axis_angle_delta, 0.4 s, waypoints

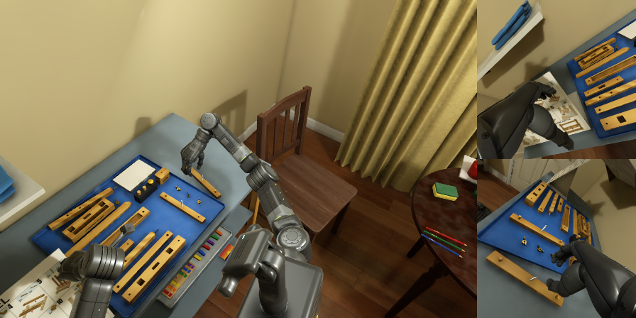R 561 -467 80, 1 2 -100, 32 95 2, 34, tips 15 22 124, 24 71 125, 7 71 126, -10 41 66, -22 39 59. L 528 124 256, 0 0 -100, -100 0 0, 96, tips 15 12 123, 21 -106 124, 4 -106 125, -13 -107 122, -28 -104 102. Base. Camera 65 351 1137, 24 -65 -72, -91 -42 7

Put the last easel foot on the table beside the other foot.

right position: 0.5 14.3 0.1; rotation: -0.10 0.01 0.99 9.8; thumb: 0.0 0.1 0.0; index: 0.0 -0.1 0.0; middle: 0.0 -0.1 0.0; ring: 0.0 0.0 0.0; little: 0.0 0.0 0.0
left position: 0.0 0.0 0.0
base: 0.0 0.0 0.0
